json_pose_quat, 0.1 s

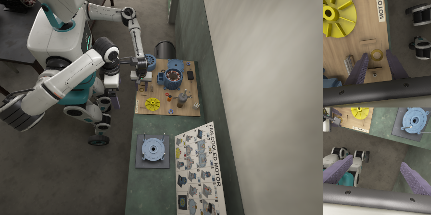R 308 -315 357, 0 0 -100, 0 -100 0, 128. L 420 -71 24, 0 0 -100, -100 9 0, 48. Base. Camera 409 -734 1019, 12 45 -88, 99 -9 9
{"right": {"position": [0.308, -0.315, 0.357], "rotation": [0.000, 1.000, -0.001, 0.001], "gripper": 0.128}, "left": {"position": [0.420, -0.071, 0.024], "rotation": [0.000, -0.676, 0.737, 0.000], "gripper": 0.048}, "base": [0.000, 0.000, 0.000]}

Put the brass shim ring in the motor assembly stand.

{"left": {"position": [0.420, -0.071, 0.022], "rotation": [0.002, -0.677, 0.736, 0.000], "gripper": 0.028}}
